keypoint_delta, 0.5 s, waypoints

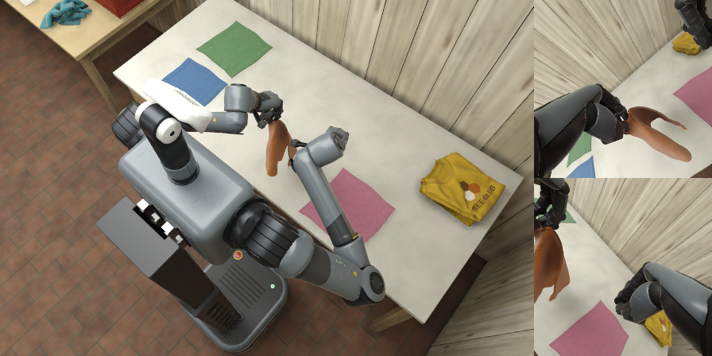R 143 1054 603, 0 100 1, 44 -1 90, 0, tips 15 38 122, 24 48 124, 6 50 124, -13 51 121. L -33 1057 727, -1 100 0, -71 -1 -70, 0, tips 18 -44 121, 25 -60 125, 6 -61 125, -13 -53 121. Base. Camera 2230, -4 90 44, 100 4 0

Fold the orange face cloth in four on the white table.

Rt501502499i500503500m500500500r500500500 L500500500503500503497500497t504472484i498522490m500512494r500499500 B500500500
